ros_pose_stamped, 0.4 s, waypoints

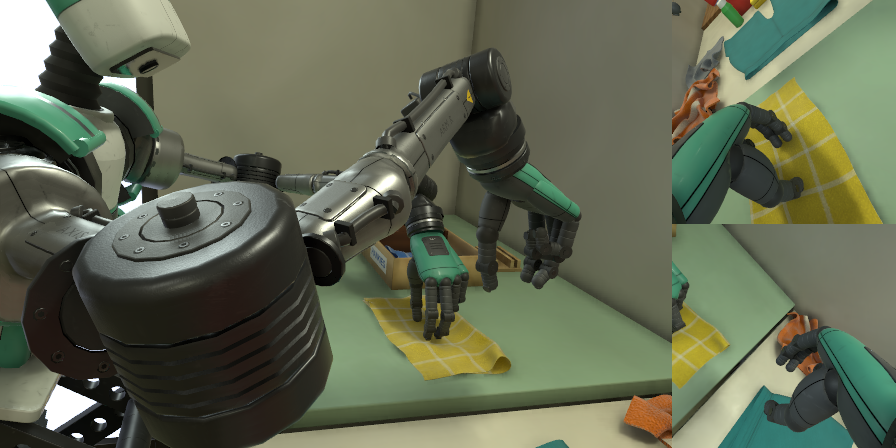R 575 -194 178, -1 0 -100, 98 22 -1, 44, tips 15 17 124, 24 77 126, 6 77 125, -10 40 66, -22 39 60. L 576 29 17, 0 -1 -100, -5 100 -1, 45, tips 14 -17 124, 24 -77 125, 6 -77 125, -10 -41 66, -21 -39 60. Base. Camera 261 -688 377, 22 94 -26, 98 -21 4
right_pose: {position: {x: 0.5749, y: -0.1945, z: 0.1780}, orientation: {x: -0.624, y: -0.782, z: 0.004, w: 0.004}}
right_gripper: {position: 0.0445}
right_thumb: {thumb_x: 0.0153, thumb_y: 0.0175, thumb_z: 0.1241}
right_index: {index_x: 0.0236, index_y: 0.0769, index_z: 0.1257}
right_middle: {middle_x: 0.0063, middle_y: 0.0770, middle_z: 0.1253}
right_ring: {ring_x: -0.0097, ring_y: 0.0402, ring_z: 0.0658}
right_little: {little_x: -0.0215, little_y: 0.0389, little_z: 0.0595}
left_pose: {position: {x: 0.5762, y: 0.0289, z: 0.0173}, orientation: {x: -0.025, y: 1.000, z: -0.004, w: 0.001}}
left_gripper: {position: 0.0452}
left_thumb: {thumb_x: 0.0145, thumb_y: -0.0167, thumb_z: 0.1244}
left_index: {index_x: 0.0239, index_y: -0.0768, index_z: 0.1255}
left_middle: {middle_x: 0.0063, middle_y: -0.0770, middle_z: 0.1253}
left_ring: {ring_x: -0.0099, ring_y: -0.0405, ring_z: 0.0655}
left_little: {little_x: -0.0214, little_y: -0.0394, little_z: 0.0595}
base: {forward: 0.0000, left: 0.0000, turn_left: 0.000}

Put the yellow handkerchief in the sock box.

right_pose: {position: {x: 0.5749, y: -0.1945, z: 0.1780}, orientation: {x: -0.623, y: -0.782, z: 0.004, w: 0.004}}
right_gripper: {position: 0.0448}
right_thumb: {thumb_x: 0.0154, thumb_y: 0.0176, thumb_z: 0.1241}
right_index: {index_x: 0.0236, index_y: 0.0770, index_z: 0.1257}
right_middle: {middle_x: 0.0063, middle_y: 0.0771, middle_z: 0.1253}
right_ring: {ring_x: -0.0097, ring_y: 0.0402, ring_z: 0.0654}
right_little: {little_x: -0.0211, little_y: 0.0395, little_z: 0.0589}
left_pose: {position: {x: 0.5766, y: 0.0281, z: 0.0097}, orientation: {x: -0.025, y: 1.000, z: -0.004, w: 0.001}}
left_gripper: {position: 0.0455}
left_thumb: {thumb_x: 0.0146, thumb_y: -0.0164, thumb_z: 0.1244}
left_index: {index_x: 0.0239, index_y: -0.0769, index_z: 0.1255}
left_middle: {middle_x: 0.0062, middle_y: -0.0771, middle_z: 0.1252}
left_ring: {ring_x: -0.0099, ring_y: -0.0407, ring_z: 0.0653}
left_little: {little_x: -0.0207, little_y: -0.0395, little_z: 0.0588}
base: {forward: 0.0000, left: 0.0001, turn_left: 0.000}
